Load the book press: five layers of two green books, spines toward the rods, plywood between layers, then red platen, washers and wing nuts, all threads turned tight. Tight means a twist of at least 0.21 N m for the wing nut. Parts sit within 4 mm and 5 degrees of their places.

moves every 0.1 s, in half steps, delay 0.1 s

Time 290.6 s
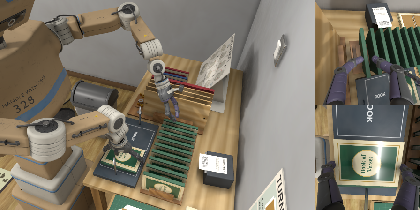C544 R478719394505598522596501471126t500416640i500585639e434632348 L533690427541583462460479411020t500519646i500482647e477611498

hold
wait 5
R497498498 L500502497
R497500498 L504510495
R496504499 L509520495
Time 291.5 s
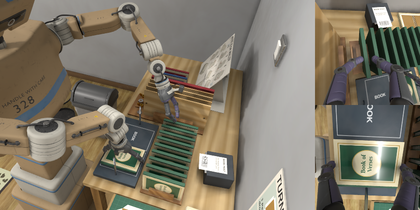C544 R478719394505598521596501471126t500416640i500585639e434632348 L533691427541583462460479411020t500519646i500482647e478612498

R494508498 L516526492
R494506498 L517528491
R497504498t500512505i500482507 L516528492t500495500i500505500
Rt500504502i500494503 L512520494
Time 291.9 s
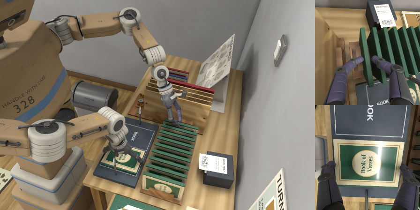C544 R478721394505598522596501471126t500416640i500585639e434633348 L537697426541583462460479411020t500519646i500482647e479615495

Rt500499499i500501499 L507512495i500505500
Rt500497498i500503498 L502504497t500495500i500505500
Rt500495496i500505496 Lt500494498i500509497
Rt500490492i500509494 Lt500483492i500524487
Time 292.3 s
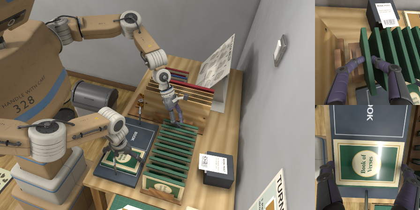C544 R478722394505598522596501471126t500414639i500588638e434633348 L539699425541583462460479411011t500514646i500487647e480618493

Rt500492494i500506496 Lt500474484i500538475
Lt500472483i500540472
L496496499t500472483i500540473
hold
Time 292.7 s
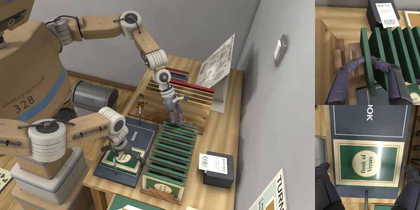C544 R478722394505598521596501471126t500405632i500595633e434633348 L539700425541583462460480411007t500512645i500489646e480618492

hold
Rt500501500
hold
hold
L494494498
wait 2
L498496499
R494494498 L498494499
R495488496 L497482498
